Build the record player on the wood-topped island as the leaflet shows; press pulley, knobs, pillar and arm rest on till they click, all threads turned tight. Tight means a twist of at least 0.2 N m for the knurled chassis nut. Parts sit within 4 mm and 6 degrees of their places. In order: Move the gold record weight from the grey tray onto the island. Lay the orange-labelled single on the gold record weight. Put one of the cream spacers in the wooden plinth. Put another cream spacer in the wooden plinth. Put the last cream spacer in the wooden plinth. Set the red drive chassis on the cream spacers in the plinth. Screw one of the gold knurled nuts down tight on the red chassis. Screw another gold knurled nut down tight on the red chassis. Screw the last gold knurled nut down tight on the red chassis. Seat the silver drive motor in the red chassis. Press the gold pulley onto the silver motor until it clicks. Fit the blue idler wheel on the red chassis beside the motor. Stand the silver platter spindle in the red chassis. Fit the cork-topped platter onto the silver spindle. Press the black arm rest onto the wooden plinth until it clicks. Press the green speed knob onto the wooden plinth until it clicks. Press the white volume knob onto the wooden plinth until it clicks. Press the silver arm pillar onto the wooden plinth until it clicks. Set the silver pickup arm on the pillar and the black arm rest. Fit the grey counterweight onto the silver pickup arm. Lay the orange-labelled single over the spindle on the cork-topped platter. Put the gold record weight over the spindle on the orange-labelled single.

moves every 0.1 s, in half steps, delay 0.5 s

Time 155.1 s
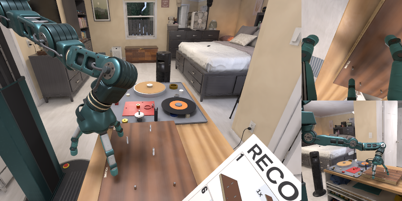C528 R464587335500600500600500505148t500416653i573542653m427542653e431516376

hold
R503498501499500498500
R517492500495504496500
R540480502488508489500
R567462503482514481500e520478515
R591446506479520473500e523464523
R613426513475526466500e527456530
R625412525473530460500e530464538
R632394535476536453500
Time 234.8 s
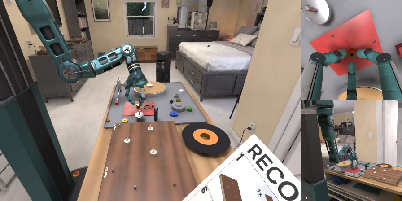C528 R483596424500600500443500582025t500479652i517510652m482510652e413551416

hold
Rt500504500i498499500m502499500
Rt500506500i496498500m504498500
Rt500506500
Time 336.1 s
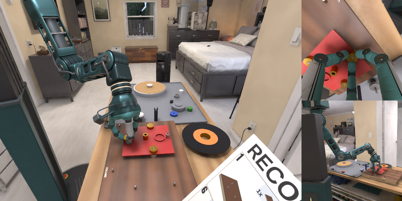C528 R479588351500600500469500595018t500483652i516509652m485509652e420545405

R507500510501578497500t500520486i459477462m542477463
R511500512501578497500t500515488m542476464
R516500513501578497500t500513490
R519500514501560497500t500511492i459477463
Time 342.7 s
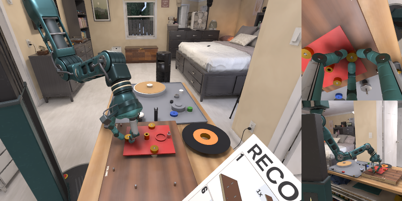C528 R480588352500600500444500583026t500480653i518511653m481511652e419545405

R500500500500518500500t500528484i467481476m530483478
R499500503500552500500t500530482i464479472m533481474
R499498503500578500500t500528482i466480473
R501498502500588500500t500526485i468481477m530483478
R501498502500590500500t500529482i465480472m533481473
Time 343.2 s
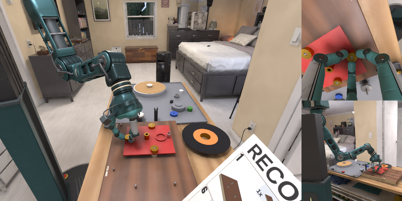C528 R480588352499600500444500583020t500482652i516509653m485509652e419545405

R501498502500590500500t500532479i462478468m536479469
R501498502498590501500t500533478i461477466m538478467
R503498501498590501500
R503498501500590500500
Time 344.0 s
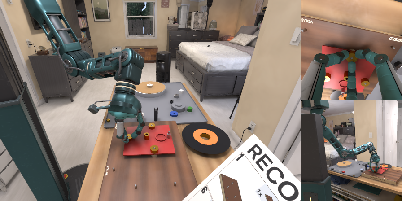C528 R480588352500600501526499597018t500484652i515509652m485509652e430540402

Rt500528481
R497508502501502502500m532481470
hold
hold
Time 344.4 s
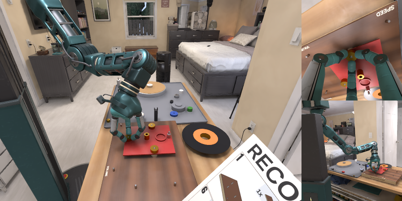C528 R481588352500600500577500564017t500481653i514508652m487508651e438532397

R500500500500500500500
hold
hold
hold
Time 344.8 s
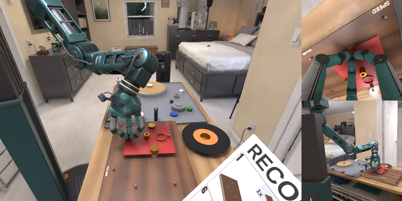C528 R481587352500600500583500556010t500488650i513507651m489506650e439531396

Rt500527482i465480469m531482473
Rt500515491i477487483m519489486
Rt500496499i498499497m499500498
Rt500487502i509505501m489506502
Rt500485503i511506502m487508503
Rt500485503i511506502
R500500500t500495501i505503501m495503501
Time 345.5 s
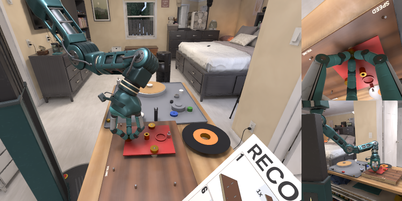C528 R481587352500600500583500556010t500488650i513507651m489506650e439531396

Rt500501500i501500500m499500500
hold
hold
hold
R497496502496500493500t500498500i501501500m499501500
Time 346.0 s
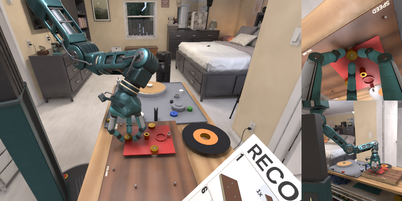C528 R481587352500600500583500556035t500473653i522513653m478513652e439531396

R495494503489500488500
R494490506485500481500
R496482505483498478500
R497476507483498478500
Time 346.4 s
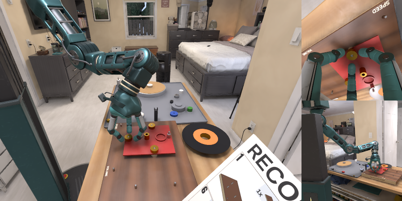C528 R481587352500600500583500556036t500474653i523513652m477513652e439531396

R501474509483496478500
R508472516487492485500
R516472530493486493500
R532472558496470501500
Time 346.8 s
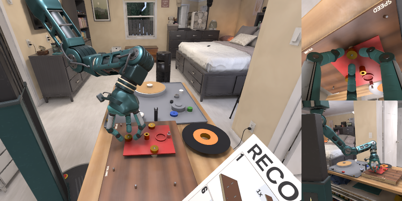C528 R480586352508600494583497556039t500472653i524514653m476514652e434536399

R546476587496454505500
R558478608498444511500
R563478619500440517500
R566478620503438522500
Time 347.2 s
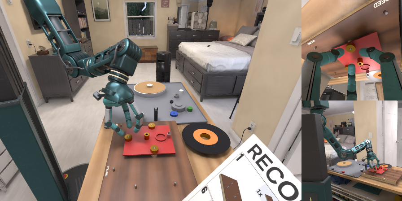C528 R481581353521596483581492558039t500472653i524514653m476514652e427542405

R568480618505438525500
R565480615506438527500
R565482615505438525500
R565490618503438519500
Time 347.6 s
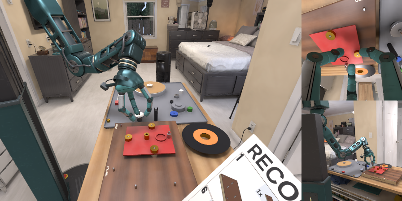C528 R490575369524596487560496580039t500472653i524514653m476514652e429543412

R565496622501438512500
R564502623501436504500
R564504623503436501500
R564506623502436499500
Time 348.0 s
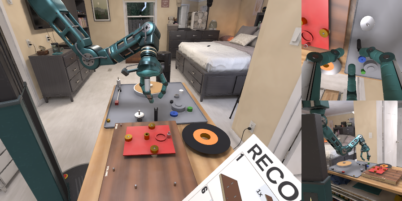C528 R503571394510599497521501598039t500472653i524514653m476514652e440537420

R564504621501436497500
R560506611501442497500
R555504600503448498500
R542504578503460498500
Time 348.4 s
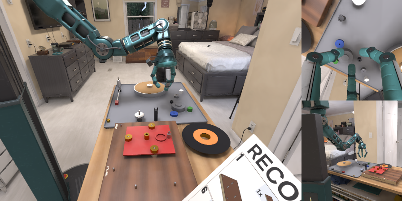C528 R515570416500600499482501598039t500472653i524514653m476514652e449529431

R530502555503472498500
R515502526501486497500
R506500508
R502500499502500499500
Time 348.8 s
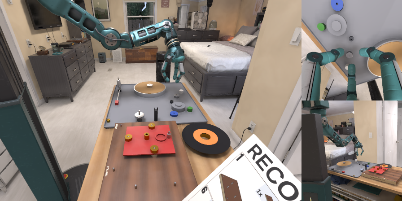C528 R530571443499600499436500577039t500472653i524514653m476514652e455521442

hold
hold
R500502500
R500510500e497512499
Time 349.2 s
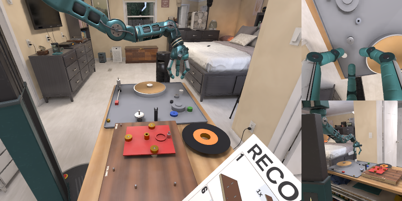C528 R536571455499600500421499561039t500472653i524514653m476514652e460513447

R499524498e497528499
R499542498e498542501
R500552500e500546500
R501556502e500546500
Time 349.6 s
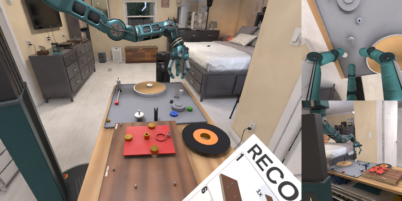C528 R537571456500600500421500561039t500472653i524514653m476514652e460513447

R501552502e500546500
R500548500e500546500
R500542500e500546500
R500532500e498546501
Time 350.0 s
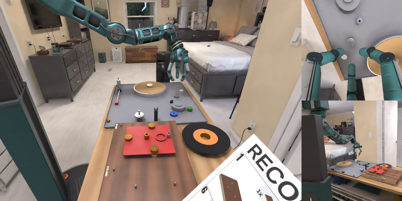C528 R537575455500600500421500561039t500472653i524514653m476514652e460518447

R500516500
hold
R500498500
hold
